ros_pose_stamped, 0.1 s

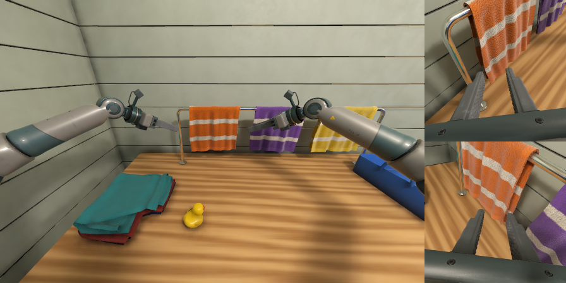R 794 -201 286, 60 63 -49, 74 -68 3, 40. L 796 190 288, 61 -61 -50, -71 -71 0, 39. Base. Head 0 25. Camera 148 0 519, 90 0 -43, 0 -100 0
right_pose: {position: {x: 0.7935, y: -0.2007, z: 0.2855}, orientation: {x: -0.789, y: -0.354, z: -0.465, w: 0.191}}
right_gripper: {position: 0.0399}
left_pose: {position: {x: 0.7958, y: 0.1904, z: 0.2877}, orientation: {x: 0.800, y: -0.330, z: 0.463, w: 0.192}}
left_gripper: {position: 0.0388}
base: {forward: 0.0000, left: 0.0000, turn_left: 0.000}
head: {pan: -0.001, tilt: 0.437}

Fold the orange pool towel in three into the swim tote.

right_pose: {position: {x: 0.7985, y: -0.2048, z: 0.2900}, orientation: {x: -0.792, y: -0.326, z: -0.476, w: 0.198}}
left_pose: {position: {x: 0.8011, y: 0.1906, z: 0.2912}, orientation: {x: 0.792, y: -0.330, z: 0.474, w: 0.199}}
head: {pan: 0.000, tilt: 0.438}
